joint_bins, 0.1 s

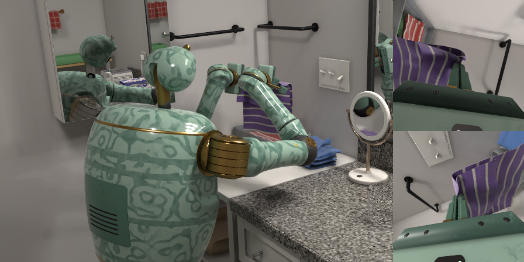R joints 88 10 -47 104 44 -103 -7, 665 -23 1159, 96 20 -22, -23 5 -97, 2. L joints 74 -6 -21 102 17 -110 -37, 691 124 1152, 96 13 -23, 24 -3 97, 2. Torso joints 208. Base. Camera -818 -1005 1508, 70 66 -28, 67 -74 -7

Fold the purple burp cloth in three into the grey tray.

128 128 128 129 128 128 128 0 128 128 128 128 128 128 128 3 128 133 128 129
